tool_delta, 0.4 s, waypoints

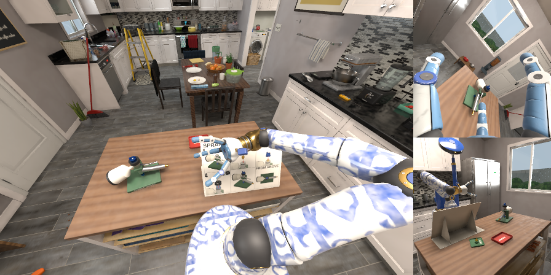R -22 382 276, -94 7 -35, -35 -30 89, 142, tips 0 -82 147, 71 41 147, -71 41 147. Base. Head -10 45. Camera 745, 0 71 71, 100 0 0

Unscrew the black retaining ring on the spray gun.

R500501503500500500500 B496559499
